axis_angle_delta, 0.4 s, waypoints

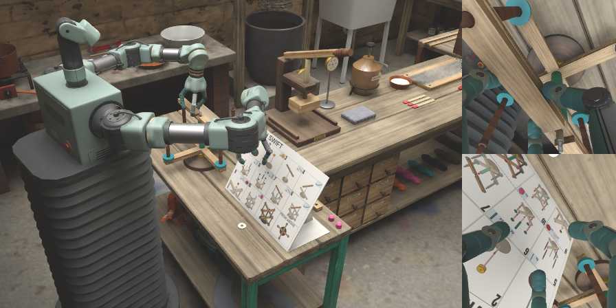R 484 -336 989, 0 0 -100, -26 97 0, 71, tips 0 -44 147, 38 22 146, -38 22 146. L 552 101 986, -11 1 -99, 98 -17 -11, 56, tips 0 12 145, 39 -29 147, -38 -29 147. Base. Camera -501 -1344 1959, 54 62 -56, 75 -66 -1

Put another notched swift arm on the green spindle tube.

right position: 0.0 0.0 0.0; gripper: 7.2; thumb: 0.0 0.0 0.0; index: 0.0 0.0 0.0; middle: 0.0 0.0 0.0
left position: 0.0 0.0 0.1; rotation: -1.00 0.05 -0.07 0.1; gripper: 9.2; thumb: 0.0 1.0 0.5; index: 2.0 -1.2 -0.2; middle: -2.0 -1.2 -0.2
base: 0.0 0.0 0.0
